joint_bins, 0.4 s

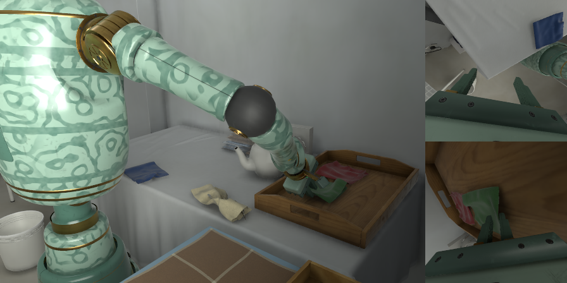R joints 35 66 -64 87 34 -26 151, 512 -453 34, 67 0 -74, -74 0 -67, 16. L joints -11 123 1 122 129 -68 6, 369 391 284, 1 0 -100, -71 -71 0, 81. Torso joints 348. Base. Camera -332 -884 495, 68 66 -31, 69 -72 -5

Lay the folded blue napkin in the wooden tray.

118 134 135 139 119 126 138 43 128 128 128 128 128 128 128 189 128 128 128 128
